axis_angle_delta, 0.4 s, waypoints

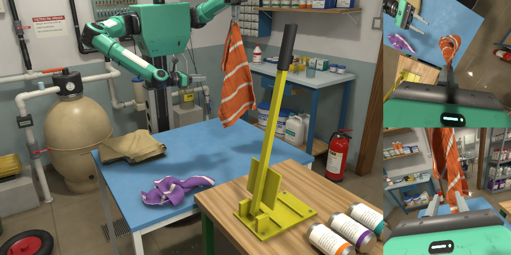R 664 -75 1205, 10 99 -11, 99 -10 0, 41. L 720 81 1456, -3 0 -100, -25 97 1, 3. Base. Camera 1905 -784 1586, -81 42 -41, 48 88 -5

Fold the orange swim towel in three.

right position: 0.2 2.2 0.0; rotation: 0.31 -0.06 0.95 3.7; gripper: 3.8
left position: 0.0 -0.1 0.0; rotation: 0.16 0.08 -0.98 0.1; gripper: 0.0
base: 0.0 0.0 0.0
